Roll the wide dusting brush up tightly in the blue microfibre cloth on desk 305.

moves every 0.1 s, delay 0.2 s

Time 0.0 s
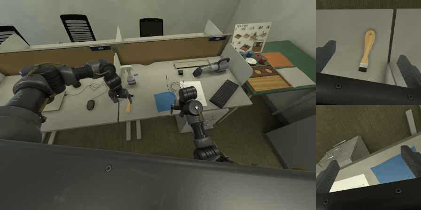C558 R538670338500600500401500510110e555637265 L437670361500600500401500510110e394577326

hold
R500499501
R500497505502497499500
R499493512506493498500
R498488520510489496500
R495482527513484495500
R492477533517479493500
R489471537520474491500
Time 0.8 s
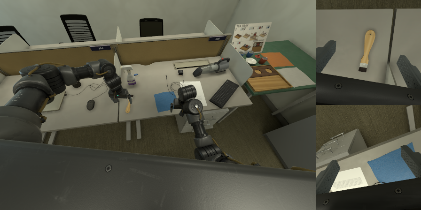C558 R537667342503600508400503501110e556637267 L437670361500600500401500510110e394577326

R484467538522470489500e525491521
R478463538523465486500e529488525
R472462533524461484500e530485525
R466463526524457482500
R461467517523453479500
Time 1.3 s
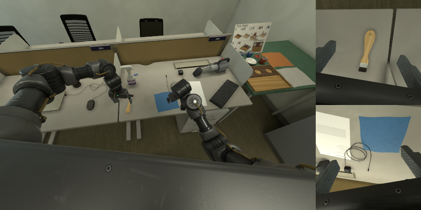C558 R530652361508589544413528459110e567632277 L437670361500600500401500510110e394577326

R459475506522451477500
R459484495520449475500e537472526
R461491486519447474500e536467526
R466495480517446474500e535460529
R476499477513447474500e533451532
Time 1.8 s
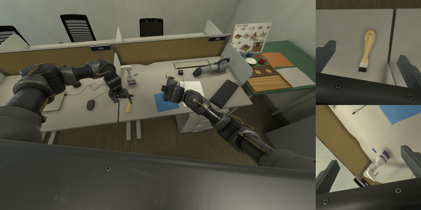C558 R511637368486566574483572433110e584620292 L437670361500600500401500510110e394577326

R490505475509451475500e530446531
R507512472505455475500e529442527
R525517471500460474500e527440523
R540515473497465474500e524438519
R549511477494470476500e521438515
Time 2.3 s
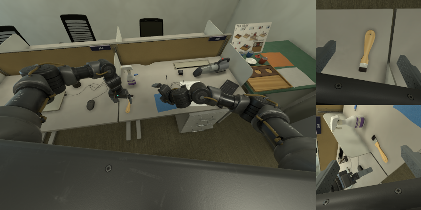C558 R502638356453565560564572472110e601596306 L437670361500600500401500510110e394577326

R554504482492477478500e517441511
R559497487491482478500e514442508
R560492488490486480500e511445504
R560488489489489481500e511448501
R559485488489493483500e508452499
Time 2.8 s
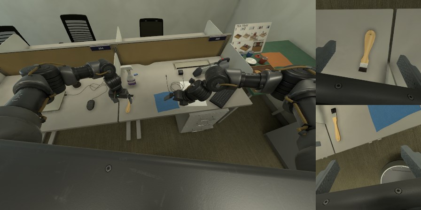C558 R527643345463588530593537507110e612566313 L437670361500600500401500510110e394577326

R556483488490495484500e508458496
R550482489491497486500e506463495
R544482490492499488500e506467494
R538483490492500490500e505473494
R530485491493501492500e503478495
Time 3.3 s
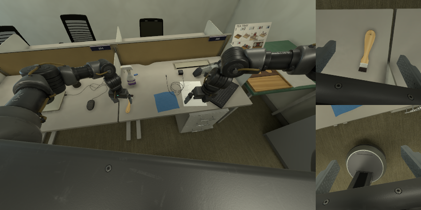C558 R556635339487599510598512515110e617543311 L437670361500600500401500510110e394577326

R522488493495501494500e502483496
R515492495497501496500e501488497
R508496498
R503498499
R500499500
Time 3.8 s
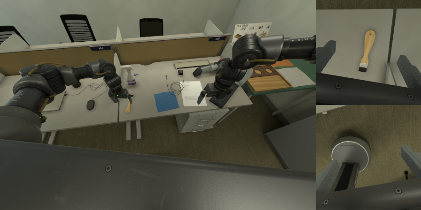C558 R570629335499600501599501514110e619533308 L437670361500600500401500510110e394577326

hold
hold
hold
B507500500
B521500500
B536500500
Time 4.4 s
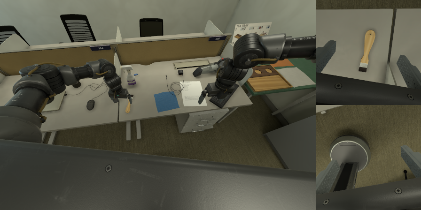C558 R571628335500600500599500513110e619532308 L437670361500600500401500510110e394577326

B545500500
B546500500
B540500501
B527500501
hold
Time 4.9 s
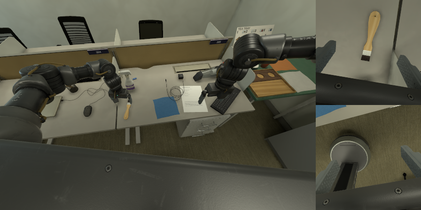C559 R571628334500600500599500513110e619532307 L437670361500600500401500510110e394577325

hold
hold
hold
hold
hold
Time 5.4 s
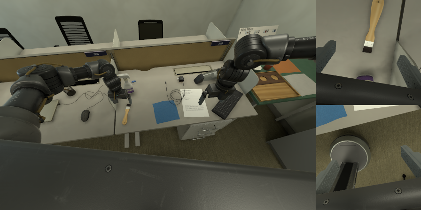C559 R571628332500600500599500513110e619531305 L437670359500600500401500510110e393577323

hold
hold
hold
hold
hold
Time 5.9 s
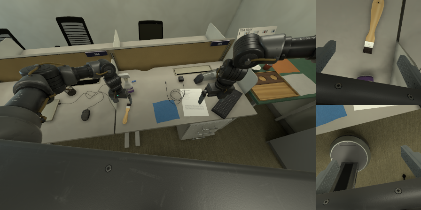C559 R571629334500600499599500513110e619532306 L437670360500600499401500510110e394577324

R500501501
R500504504
R500506503e500505500 Le499502501
R500507499e499506500 L500499500
R500508497e500509500 Le498505501
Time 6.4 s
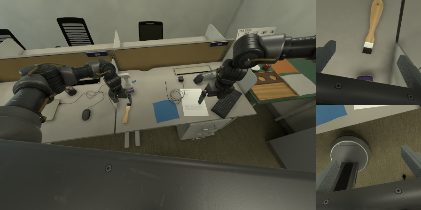C558 R571629335500600500599500513110e619532308 L437670361500600500401500510110e394577326

R500509498e501511500 Le498505501
R500512500e501514500 Le497506501
R500515501e500514500 Le497506501
R500516501e500516500 Le497507501
R500517500e500518500 Le497508501
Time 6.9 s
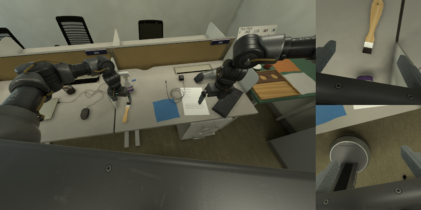C558 R571628335500600500599500513110e619532309 L437664362500600500400500510110e393574327

R500518499e500519500 Le497509501
R500520499e500519500 Le497508501
R500522500e500521500 Le497508501
R500523501e500522500 Le497509502
R500523500e500523500 Le498509502
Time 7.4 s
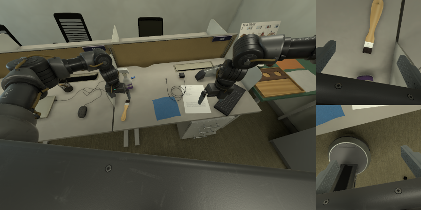C558 R571629335500600500599500513110e619533309 L437655362500600500400500510110e391570327

R500523500e500523500 Le498507502
R500523500e500523500 Le498503502
R500523500e500523500 L500499499e498501502
R500523500e500523500 Le499501502
R500522500e500522500 Le499501502
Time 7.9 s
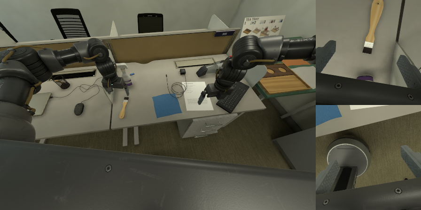C558 R571630335500600500599500513110e619533309 L437644362500600500401500510110e390562328

R500521500e500522500 L500500500e499501501
R500522499e500522500 Le499501501
R500521499e500522500 Le500502500
R501520500e500520500 Le500502500
R500519500e500519500 Le500502500
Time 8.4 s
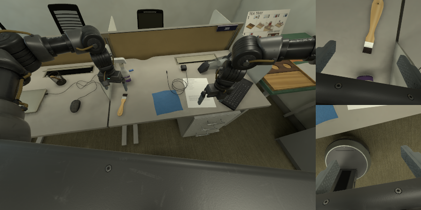C558 R571630335500600500599500513110e619533309 L437633362500600500400500510110e389551329

R500518500e500518500 Le500502499
R500516500e500517499 Le500503499
R500513500e501516499 Le501504498
R500512499e500514499 Le501503499
R500510500e500510500 L500500500e501501499
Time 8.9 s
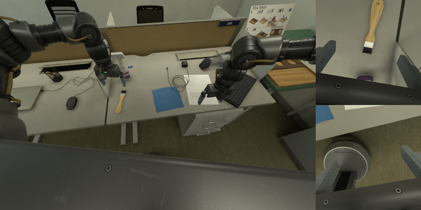C558 R571629335500600500599500513110e619533308 L437622361500600500401500510110e389542328

R500509500e500508500 Le501501499
R500507500e501508500 L500501500
R500504499e500505500
hold
hold
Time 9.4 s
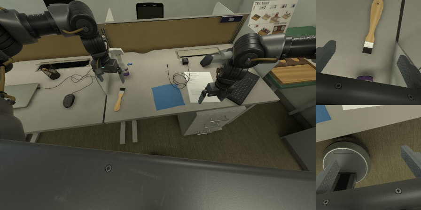C558 R571628335500600500599500513110e619532308 L437616361500600500400500510110e389536328

hold
L501501500500506500500e501495500
R500501500 L502503501500513500493e503489500
L504504501500523500500e508481501
L505506501500531500487e511477501
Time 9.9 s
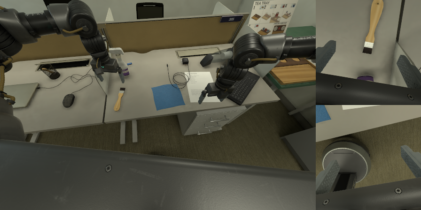C558 R571628335500600500599500513110e619532308 L437616362500600500401500513110e389536328

L506506502500538500500e511483502
L505507503500541500494e509494503
L504507502500542500500e506499503
L502508502500542500494e505499502
L499508501500542500500e503499501
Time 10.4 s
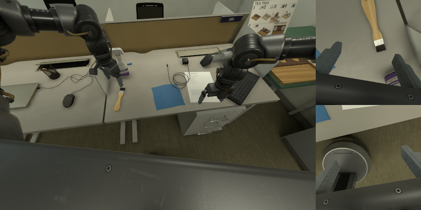C558 R571628335500600500599500513110e619532308 L440619363500600500423500564090e394528329

L497508501500542500493e501499500
L496507501500542500500e498498499
L494508501500542500494e500499500
L494508501500542500500e499497499
L493509501500543500493
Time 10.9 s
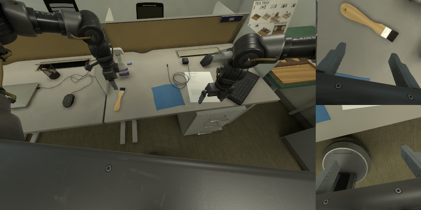C558 R571628335500600500599500513110e619532308 L439623363500600500488500599077e396527329

L493508500500543500500e495506499
L493508500500542500494e493509499
L493508500500542500500e495505499
L494508501500543499494e495507499
L494511501500543500500e494509499
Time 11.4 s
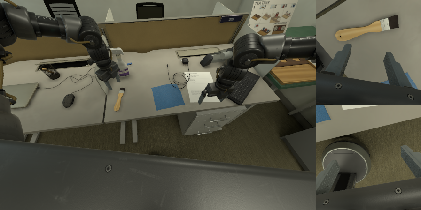C558 R571628335500600500599500513110e619532308 L436627364500600500559500581058e394529329

L494515500500542500497
L496527501501540500500e499519503
L497538500500535500500e501527505
L498538499500526500500
L499528500500516500500
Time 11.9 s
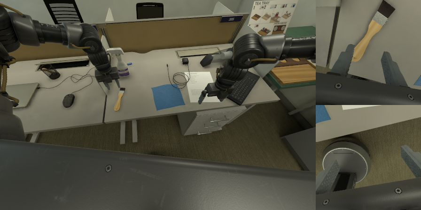C558 R571628335500600500599500513110e619532308 L433635364500600500598500519049e393534329

L500516500501508500500
hold
hold
hold
hold
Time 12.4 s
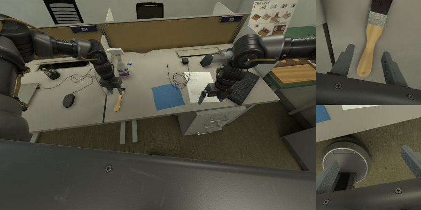C558 R571628335500600500599500513110e619532308 L432647364500600500600500492049e394543331

hold
hold
L500499500
L500499501
hold
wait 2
